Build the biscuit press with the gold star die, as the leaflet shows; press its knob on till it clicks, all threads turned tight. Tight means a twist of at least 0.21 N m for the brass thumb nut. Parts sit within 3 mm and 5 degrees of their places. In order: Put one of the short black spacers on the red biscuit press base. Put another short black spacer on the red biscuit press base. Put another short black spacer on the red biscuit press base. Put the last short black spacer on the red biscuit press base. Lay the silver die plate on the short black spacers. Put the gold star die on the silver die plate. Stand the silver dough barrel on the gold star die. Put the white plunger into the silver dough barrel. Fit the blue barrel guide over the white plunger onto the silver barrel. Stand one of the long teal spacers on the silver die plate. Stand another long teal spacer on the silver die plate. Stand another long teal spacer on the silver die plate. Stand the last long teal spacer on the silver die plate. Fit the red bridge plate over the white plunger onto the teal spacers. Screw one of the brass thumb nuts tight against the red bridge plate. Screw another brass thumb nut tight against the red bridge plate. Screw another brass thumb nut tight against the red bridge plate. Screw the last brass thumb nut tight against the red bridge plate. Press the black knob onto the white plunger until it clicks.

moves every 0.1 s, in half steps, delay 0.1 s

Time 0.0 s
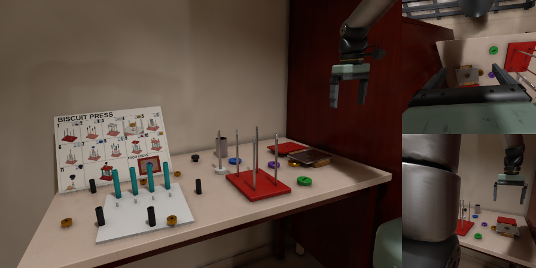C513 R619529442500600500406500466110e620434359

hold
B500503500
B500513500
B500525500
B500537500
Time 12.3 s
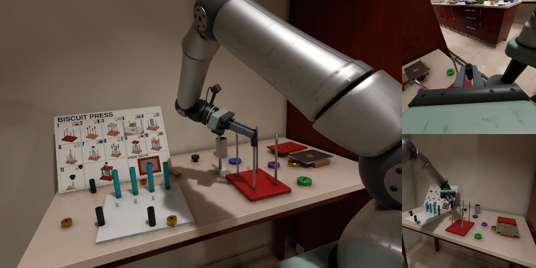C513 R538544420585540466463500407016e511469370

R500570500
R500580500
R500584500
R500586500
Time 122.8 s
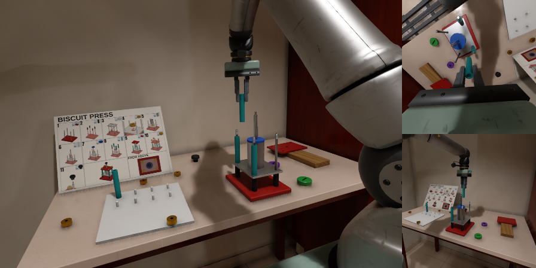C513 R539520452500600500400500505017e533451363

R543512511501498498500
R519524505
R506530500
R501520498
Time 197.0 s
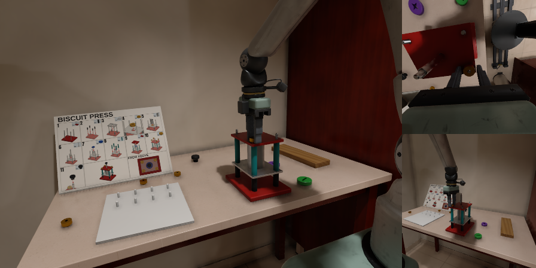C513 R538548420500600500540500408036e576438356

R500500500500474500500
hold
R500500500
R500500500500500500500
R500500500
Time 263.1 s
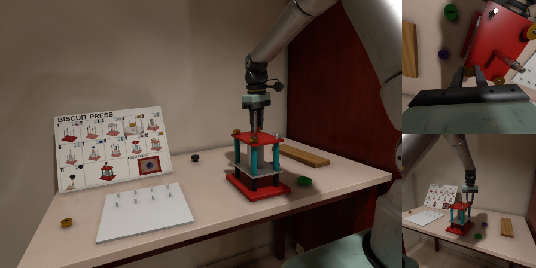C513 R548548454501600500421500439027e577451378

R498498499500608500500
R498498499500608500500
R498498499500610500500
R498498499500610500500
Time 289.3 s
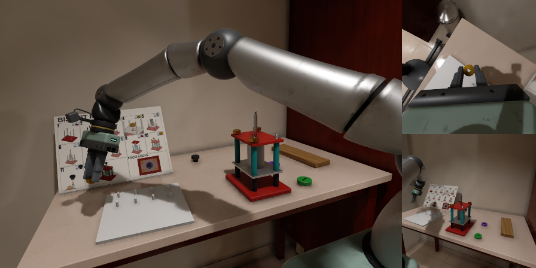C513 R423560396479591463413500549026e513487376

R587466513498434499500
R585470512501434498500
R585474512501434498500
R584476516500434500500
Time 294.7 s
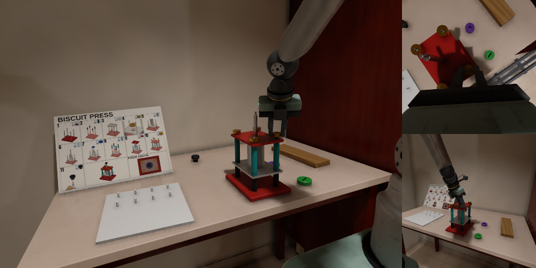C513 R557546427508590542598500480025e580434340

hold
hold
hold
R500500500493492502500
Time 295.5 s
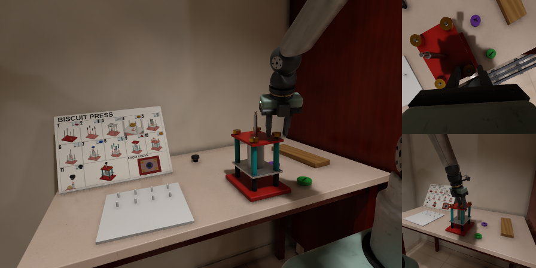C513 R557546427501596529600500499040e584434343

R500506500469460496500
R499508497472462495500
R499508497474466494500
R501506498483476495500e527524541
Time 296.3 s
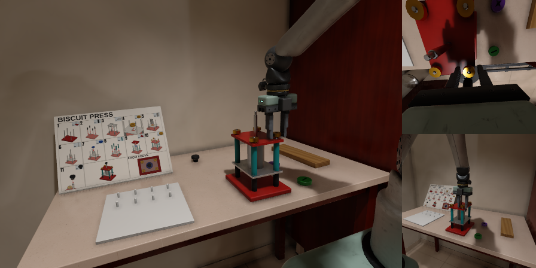C513 R556547427500600500594500535040e597443360

R501500498500500500460
hold
hold
hold
R500500500500514500500
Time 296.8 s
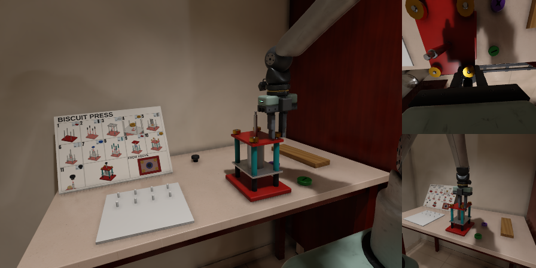C513 R557547426500600500594500535026e597443360

R500500500500538500500
R500500500500564500500
R500500500500590500500
R500500500500604500500
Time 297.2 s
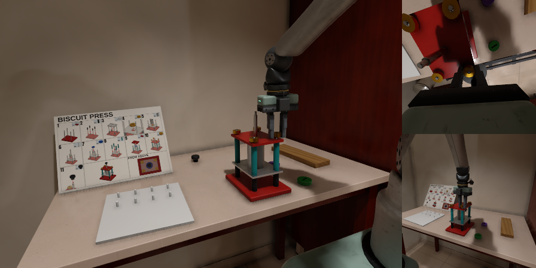C513 R557547426500600500600500508026e595442359

R500500500500608500500
R500500500500608500500
R500500500500610500500
R500500500500610500500
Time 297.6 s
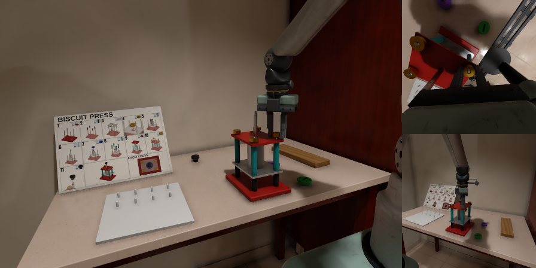C513 R556548426500600500567500426026e587439357

R500500500500608500500
R500500500500608500500
R500500500500610500500
R500500500500610500500
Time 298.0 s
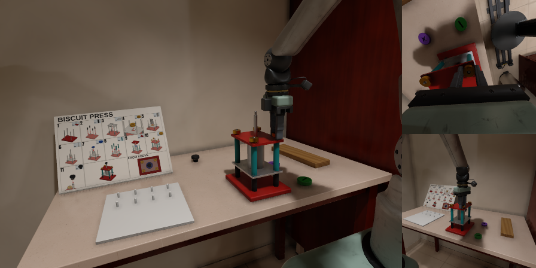C513 R556548427500600500501500400026e583439356

R500500500500608500500
R500500500500608500500
R500500500500610500500
R500500500500610500500
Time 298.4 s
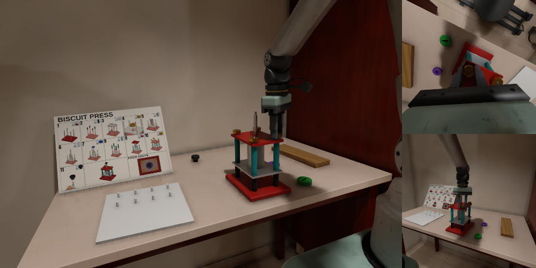C513 R556548427500600500426500432026e579438355

R501500498500610500500e493498497
R501498498500610500500
R501498498500608500500
R500498500500608500500
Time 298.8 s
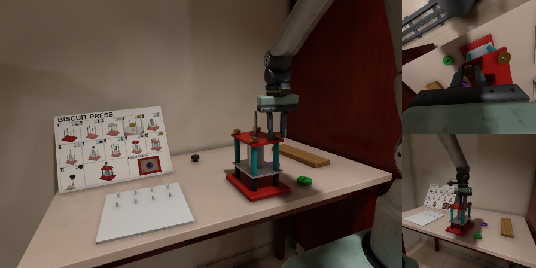C513 R557548427500600500402500520026e576438354

R498498499500610500500
R498498499500610500500
R498498499500608500500
R498498499500608500500
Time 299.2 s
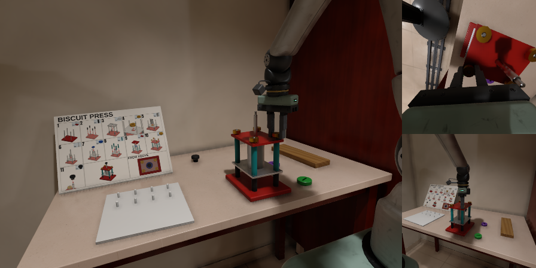C513 R557548427500600499440501580026e573438354

R498498499500610500500
R498498499500610500500
R498498499500610500500
R498498499500608500500
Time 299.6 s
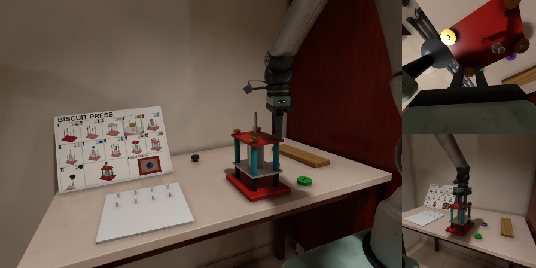C513 R557548426500600499519501598026e570438353

R498498499500610500500
R500498500500598500500
R500498500500576500500e499500497
R500498500500550500500
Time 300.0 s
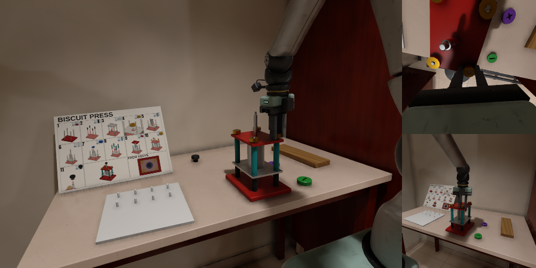C513 R557548426500600500587500549026e567438353

hold
R500498500500504500500
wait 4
R500496500
hold
hold
R500496500500500500510
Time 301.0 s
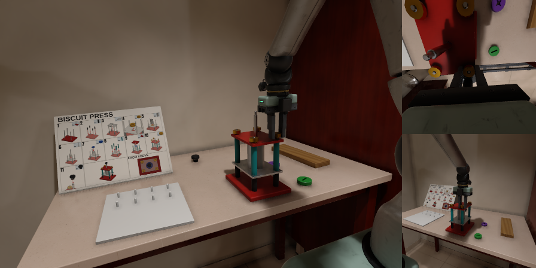C513 R557548426499600500594501535026e567438352

hold
hold
R500500500
R500502500500492500500
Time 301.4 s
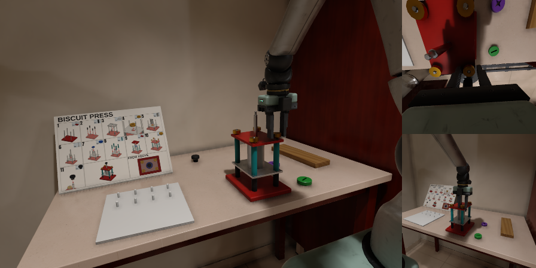C513 R556547427499600500594500535036e567438352

R500504500500476500500
R500504500500458500500
R500500500500442500500
R500500500500424500500
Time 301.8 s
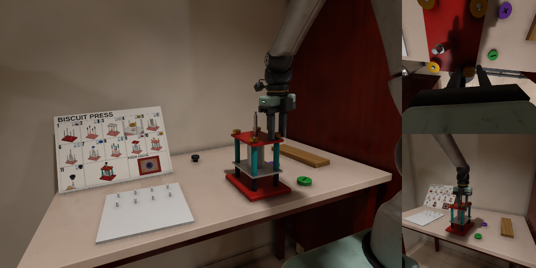C513 R557548427500600500579500561036e568438353

R500500500500406500500
R500500500500394500500
R500500500500392500500
R500500500500392500500
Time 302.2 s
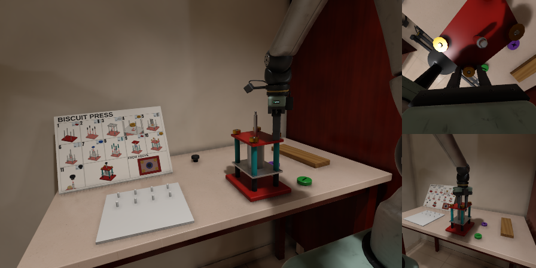C513 R556548427500600500514500599036e571438353

R500500500500390500500
R501500498500390500500
R501500498500392500500
R500500500500392500500
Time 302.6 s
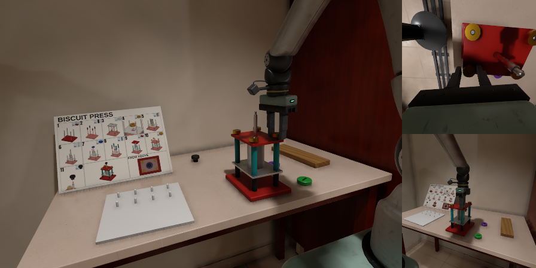C513 R557548426500600500445500583036e573438354

R500500500500390500500
R500500500500390500500
R500500500500392500500e519502505
R500500500500392500500
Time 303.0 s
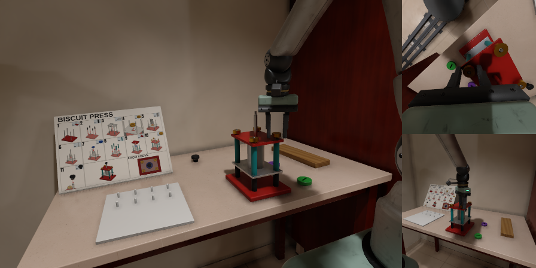C513 R556548426500600500401500515036e575438354

R502500501500392500500
R500500500501390498500
R500500500500390500500
R500500500500390500500
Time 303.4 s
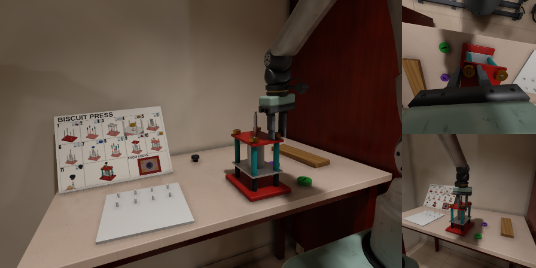C513 R557548426500600500430500429036e580438355

R500500500500392500500
R500500500500392500500
R500500500500390500500
R500500500501390498500e523504507
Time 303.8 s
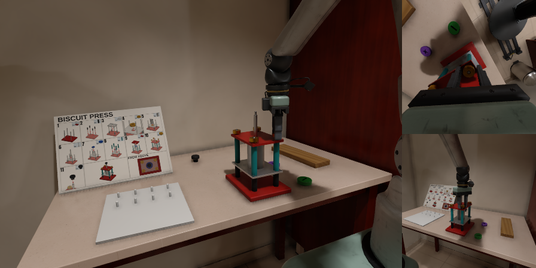C513 R557548426500600500505500400036e583439356

R500500500501392498500
R500500500500402500500
R499500502500416500500
R500500500500442500500
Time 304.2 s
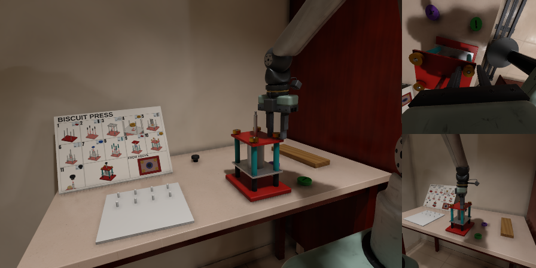C513 R557548426500600500566500425036e587439357

R500500500500474500500
hold
hold
hold
hold
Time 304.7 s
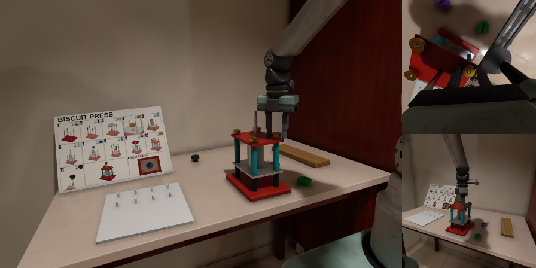C513 R557548426500600501579500439036e589440357

hold
R500502500
hold
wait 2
R500500500500500500464
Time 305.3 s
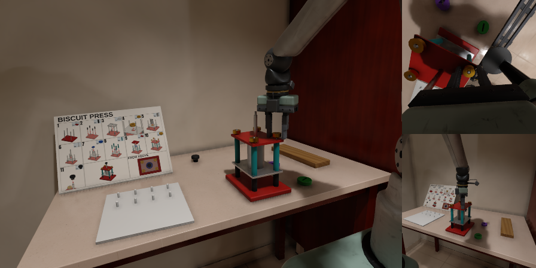C513 R557548426500600501579500439036e589440357

hold
hold
hold
R500500500500520500500
R500500500500556500500
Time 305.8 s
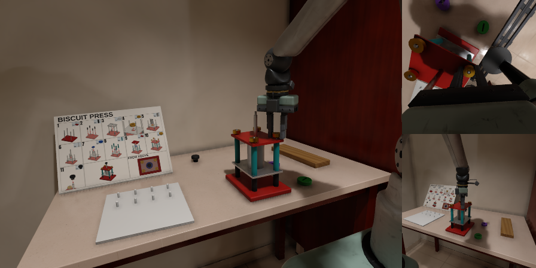C513 R556548426500600500578500437027e588440357

R500500500500586500500
R500500500500600500500
R500500500500606500500
R500500500500608500500
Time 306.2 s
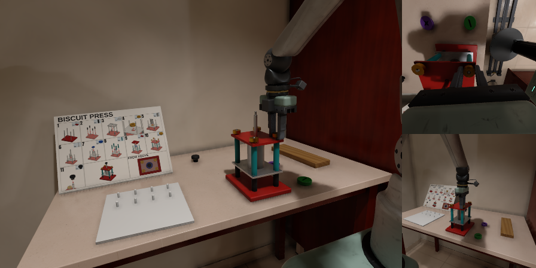C513 R556548426501600500523500403027e584439356

R500500500500610500500
R500500500500610500500
R500500500500608500500
R500500500502610501500
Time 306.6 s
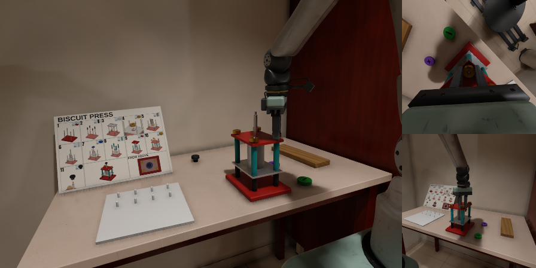C513 R556548427501600500443500418027e580438356

R500500500502610501500
R500500500500608500500
R500500500500608500500
R500500500500610500500
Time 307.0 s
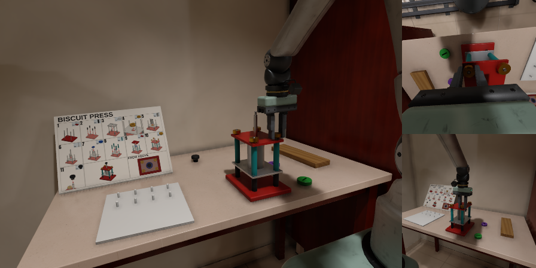C513 R556548427500600500403500477027e577438355

R500500500500610500500e493500497
R500498500500608500500
R500498500500610500500
R500498500500610500500
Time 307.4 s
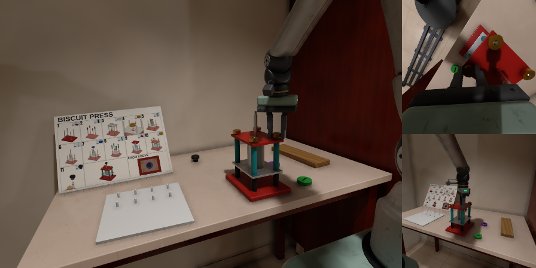C513 R557548427500600499417500556027e575438354

R500498500500608500500
R500498500500610500500
R500498500500610500500
R500498500500610500500
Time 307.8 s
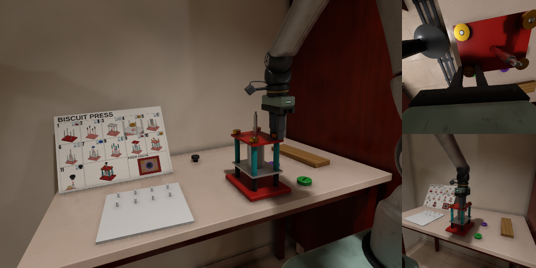C513 R557548426500600499486500599027e571438354

R500498500500608500500
R500498500500608500500
R500498500500606500500
R500498500500598500500
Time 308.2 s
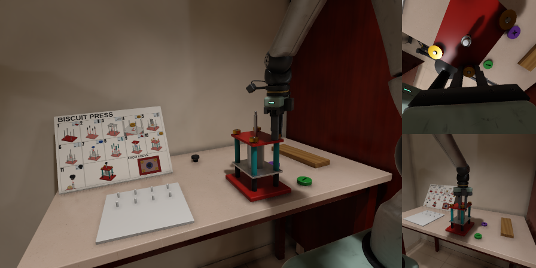C513 R557548426500600500571500570027e567438353

R500498500500570500500
R500498500500532500500
hold
hold
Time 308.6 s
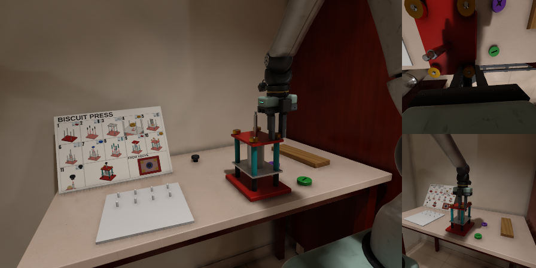C513 R557548426500600500594500535027e566438352

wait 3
R500496500
hold
hold
R500496500500500500510
R500496500500500500509
hold
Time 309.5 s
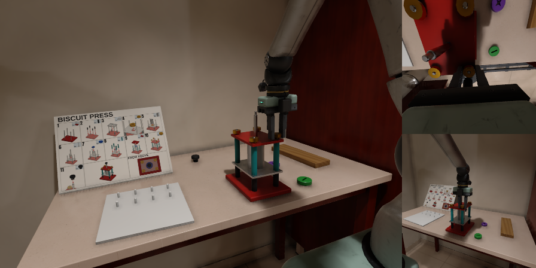C513 R557548427500600500594500535037e566438352

hold
R500500500500480500500
R500500500500446500500
R500500500500418500500
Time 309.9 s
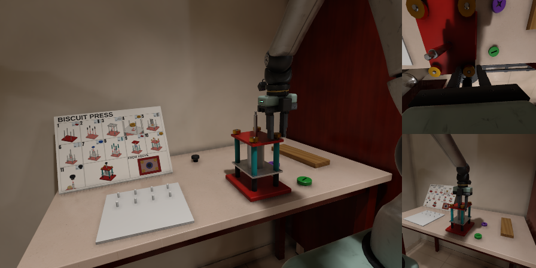C513 R556548427500600500589500546036e567438352

R501500498500402500500e520498504
R500500500500394500500
R502500501500390500500
R500500500500390500500
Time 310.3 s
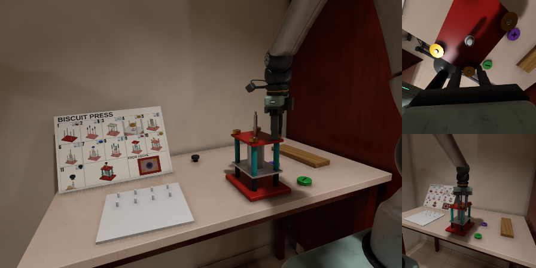C513 R557548426500600500543500590036e570438353

R500500500500390500500
R500500500500392500500
R500500500500392500500
R501500498500390500500
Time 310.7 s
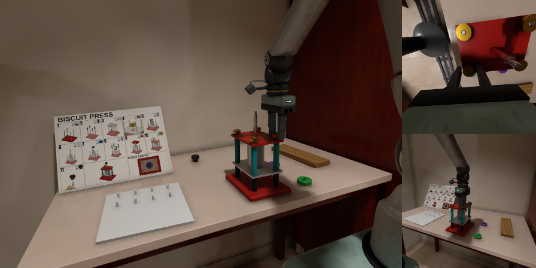C513 R556548427500600500462500593036e572438354

R500500500500390500500
R500500500500390500500
R500500500500392500500
R500500500500392500500
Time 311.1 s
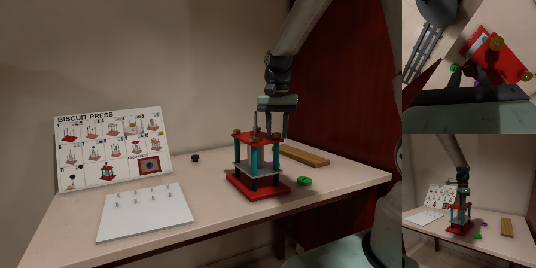C513 R557548426500600500403500524036e576438354

R500500500501390498500
R500500500501390498500
R500500500498392499500e521502506
R500500500498392499500
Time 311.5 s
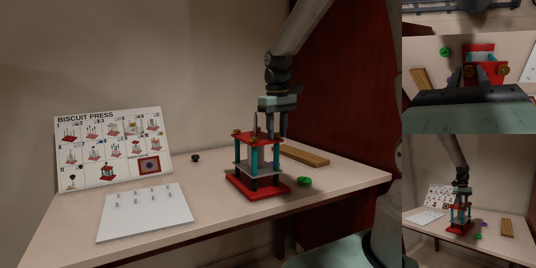C513 R557548426501600500417501444036e579438355

R500502500500390500500
R498502499500390500500
R500500500500392500500
R500498500500392500500
